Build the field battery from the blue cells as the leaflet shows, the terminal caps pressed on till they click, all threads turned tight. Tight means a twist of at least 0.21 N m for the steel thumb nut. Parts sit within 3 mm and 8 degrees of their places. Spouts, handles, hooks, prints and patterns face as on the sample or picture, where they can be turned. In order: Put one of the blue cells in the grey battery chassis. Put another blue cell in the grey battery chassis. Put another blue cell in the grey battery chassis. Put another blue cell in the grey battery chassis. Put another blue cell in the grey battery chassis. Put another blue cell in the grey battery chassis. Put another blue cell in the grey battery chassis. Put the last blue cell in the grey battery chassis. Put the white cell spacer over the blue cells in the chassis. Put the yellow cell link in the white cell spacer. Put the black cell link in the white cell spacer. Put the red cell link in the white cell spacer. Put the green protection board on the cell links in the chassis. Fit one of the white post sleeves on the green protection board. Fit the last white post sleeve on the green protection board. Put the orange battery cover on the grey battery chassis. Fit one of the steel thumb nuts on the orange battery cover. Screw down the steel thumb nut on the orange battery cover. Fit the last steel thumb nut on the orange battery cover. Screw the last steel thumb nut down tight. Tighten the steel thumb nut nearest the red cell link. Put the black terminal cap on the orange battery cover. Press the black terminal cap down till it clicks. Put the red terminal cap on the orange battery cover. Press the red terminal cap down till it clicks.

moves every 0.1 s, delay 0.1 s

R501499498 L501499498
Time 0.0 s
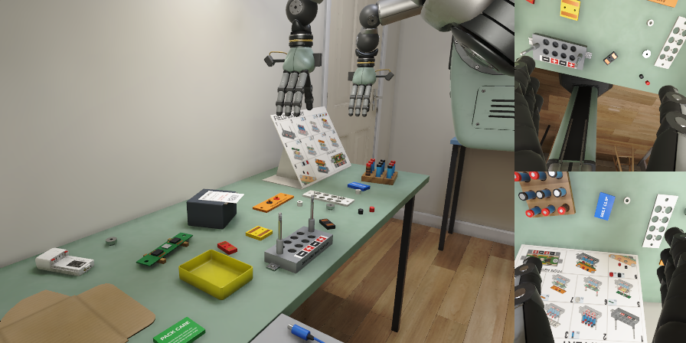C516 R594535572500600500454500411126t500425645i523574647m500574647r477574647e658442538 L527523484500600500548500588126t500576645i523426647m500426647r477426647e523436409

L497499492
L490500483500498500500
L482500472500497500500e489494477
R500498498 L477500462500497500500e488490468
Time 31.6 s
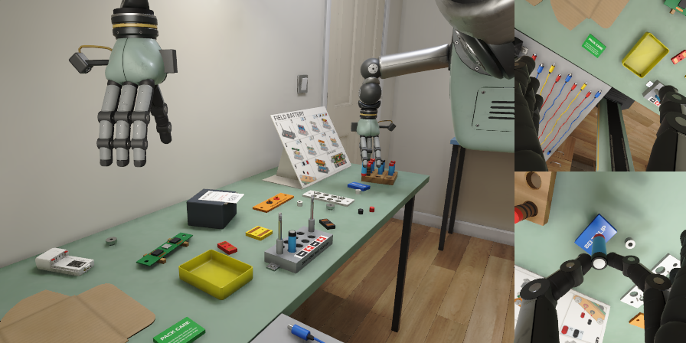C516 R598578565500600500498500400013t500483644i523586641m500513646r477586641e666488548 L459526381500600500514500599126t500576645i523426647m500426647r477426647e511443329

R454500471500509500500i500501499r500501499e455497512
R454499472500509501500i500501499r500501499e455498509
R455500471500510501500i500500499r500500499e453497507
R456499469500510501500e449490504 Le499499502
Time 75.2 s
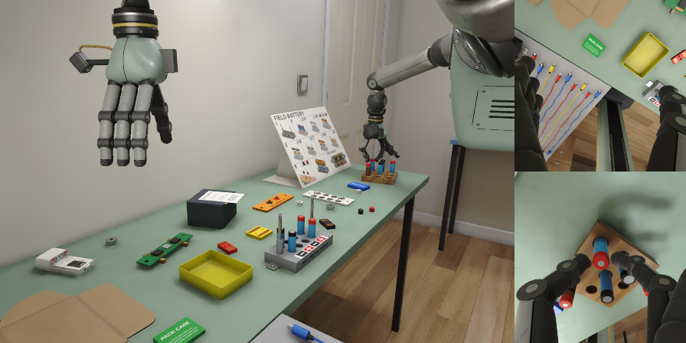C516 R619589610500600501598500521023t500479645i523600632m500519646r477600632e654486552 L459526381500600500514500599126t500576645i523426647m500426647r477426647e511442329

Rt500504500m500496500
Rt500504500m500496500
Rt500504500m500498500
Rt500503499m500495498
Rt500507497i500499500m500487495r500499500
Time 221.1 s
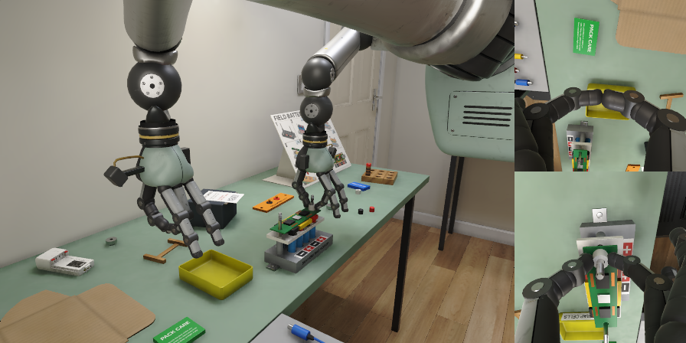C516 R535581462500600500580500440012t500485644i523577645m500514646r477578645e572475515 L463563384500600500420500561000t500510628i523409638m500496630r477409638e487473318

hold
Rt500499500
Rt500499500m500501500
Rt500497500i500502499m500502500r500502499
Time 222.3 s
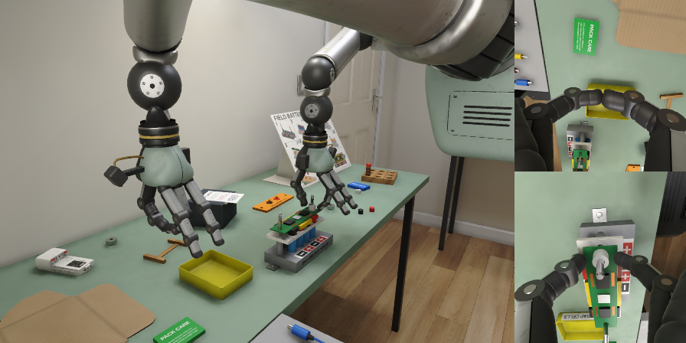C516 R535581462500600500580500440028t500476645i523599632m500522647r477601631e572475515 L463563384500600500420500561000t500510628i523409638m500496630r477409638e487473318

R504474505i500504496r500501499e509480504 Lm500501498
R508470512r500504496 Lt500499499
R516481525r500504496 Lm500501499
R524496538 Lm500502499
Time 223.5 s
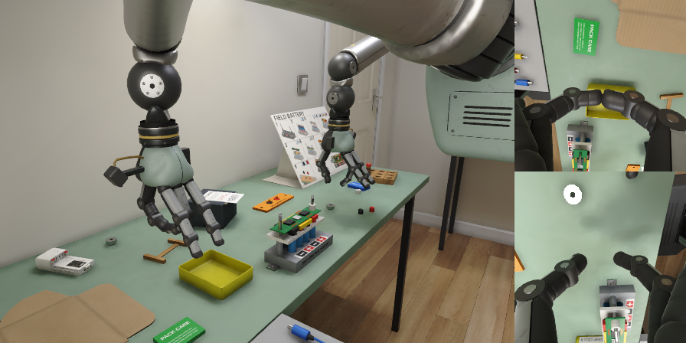C516 R559578500499600500580500440028t500476645i523598633m500522647r477599632e613472537 L463563384500600500420500561000t500510628i523409638m500495630r477409638e487474318

R527513542i500504496e537511506
R526512542e541517506
R526512542500500499500e538517504
R527512542
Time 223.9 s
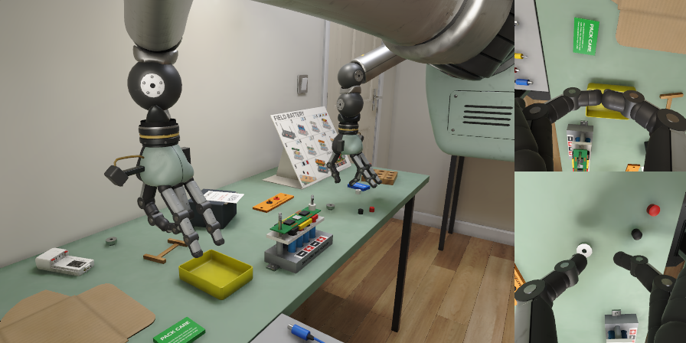C516 R570584518499600500580500440028t500476645i523598633m500522647r477599632e632477540 L463563384500600500420500561000t500510628i523409638m500495630r477409638e487473318

R526513541i500504496e530515499
R525512540
R526512540 Lm500503499
R524511539i500506494
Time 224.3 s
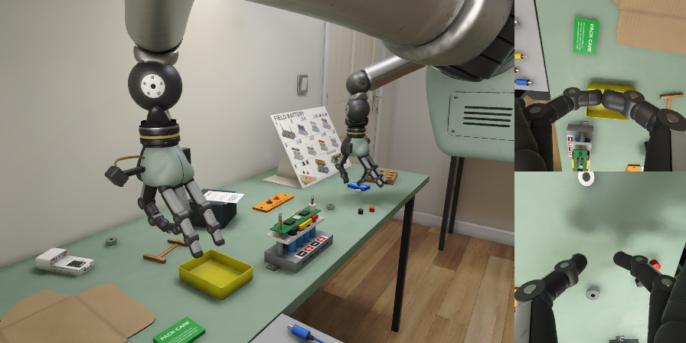C516 R580589535500600499580499440028t500476645i523598633m500522647r477599632e646483540 L463563384500600500420500561000t500510628i523409638m500495630r477409638e487474318

R520509531
R515506522e509508499
R508503512i500504496
hold
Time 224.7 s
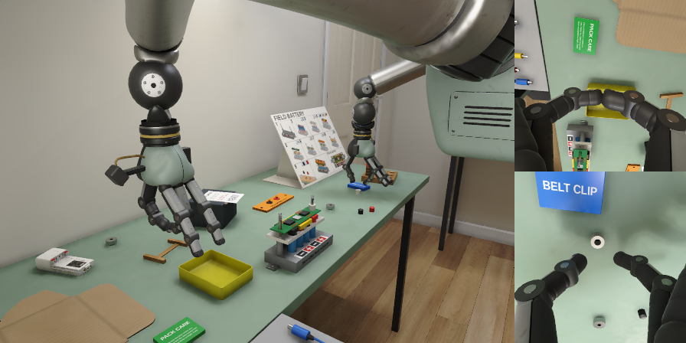C516 R590594551500600500580500440028t500476645i523599632m500522647r477599632e653486538 L463563384500600500420500561000t500510628i523409638m500496630r477409638e487474318

hold
hold
R501499499
Ri500504496
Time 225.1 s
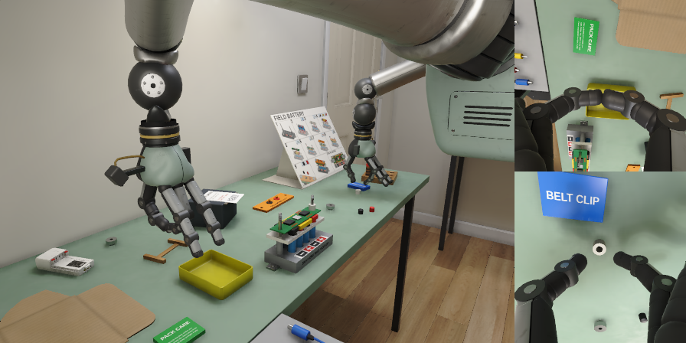C516 R590594552500600500580500440028t500476645i523598633m500522647r477599632e653487538 L463563384500600500420500561000t500510628i523409638m500496630r477409638e487474318

R500503499
R499510499
R499514499
R499514499i500504496
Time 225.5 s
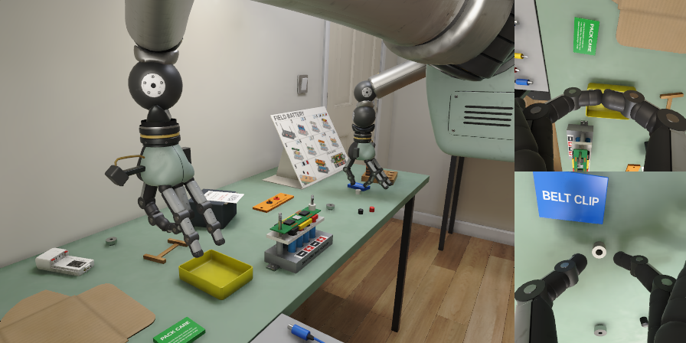C516 R590598552500600500580500440028t500476645i523598633m500522647r477599632e653488539 L463563384500600500420500561000t500510628i523409638m500496630r477409638e487474318

R500512499
R500508499
R501505499
Ri500504496
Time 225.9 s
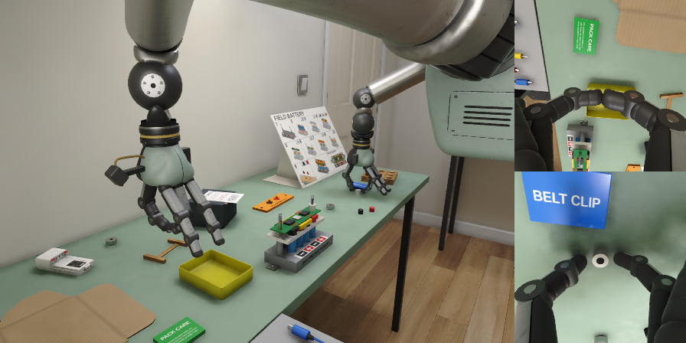C516 R590602552500600500580500440028t500476645i523598633m500522647r477599632e650489539 L463563384500600500420500561000t500510628i523409638m500496630r477409638e487474318

hold
Lm500502499
hold
Ri500504496
Rt500501500i500505496m500499500r500503497
Rt500505500m500495500
hold
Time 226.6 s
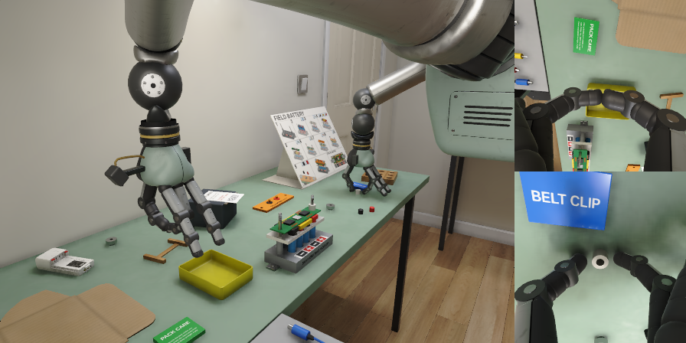C516 R590603552500600500580500440028t500476645i523599633m500522647r477599632e650490539 L463563384500600500420500561000t500510628i523409638m500496630r477409638e487474318

Rt500505500m500495500
Rt500505500m500495500
Rt500505500m500495500
Rt500505500m500495500
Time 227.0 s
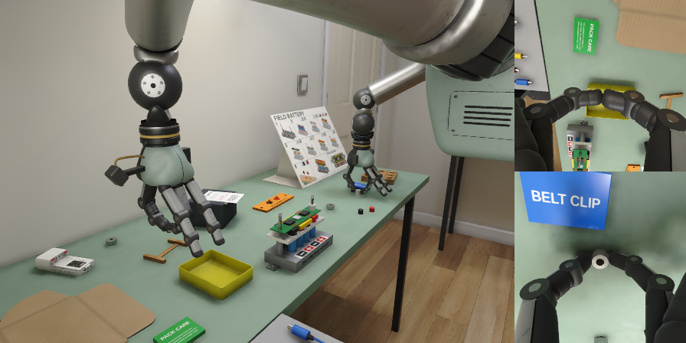C516 R590603552500600500580500440017t500482645i523602630m500516647r477599633e650490539 L463563384500600500420500561000t500510628i523409638m500496630r477409638e487474318

Rt500501499m500498499
Rt500505498i500499500m500491496r500502498
Rt500508496i500496503m500485493r500499501
R500499499t500510496i500493506m500484493r500496503
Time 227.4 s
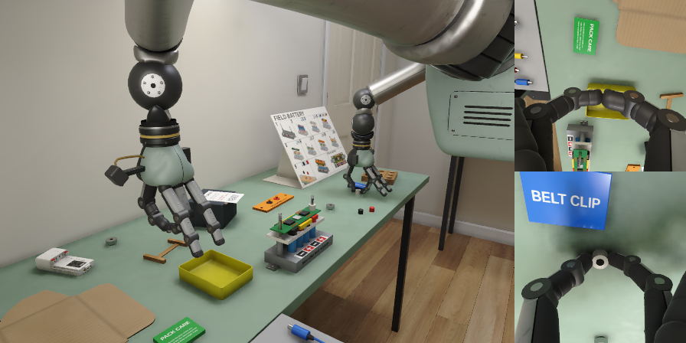C516 R590603552500600500580500440014t500483645i523601630m500515647r477598633e650490539 L463563384500600500420500561000t500510628i523409638m500496630r477409638e487474318

R500492499t500510496i500494505r500494504
R500483498i500495503r500494504
R497473493i500496503r500493504
R493467486i500497502r500493504
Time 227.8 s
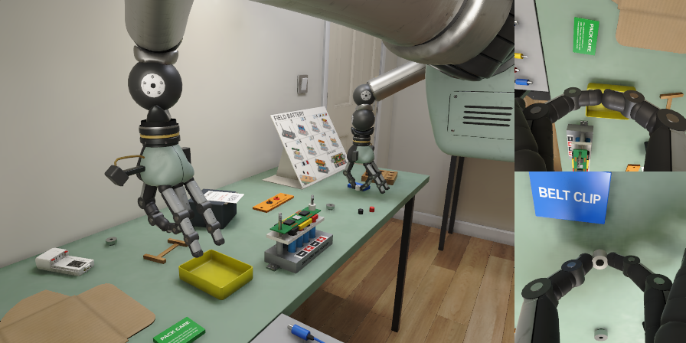C516 R590598551500600500580500440012t500484644i523591638m500514646r477592638e651489539 L463563384500600500420500561000t500510628i523409638m500496630r477409638e487474318

R485468475i500495503r500493504
R479473466i500497502r500493504
R475480460500500500500i500497501r500493504e478490504
R474486458i500497501r500493503e471491504
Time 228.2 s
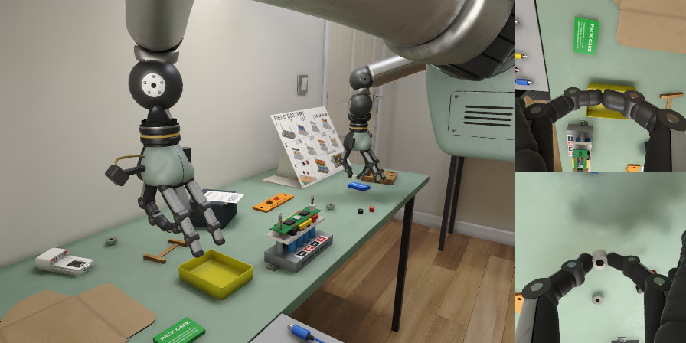C516 R582585540500600500580500440012t500484644i523587641m500514646r477584642e650485539 L463563384500600500420500561000t500510628i523409638m500496630r477409638e487474318

R473488457e465493503
R473489456i500495503r500497501e462495502
R473489456i500494503e461494501
R474490456e457491498
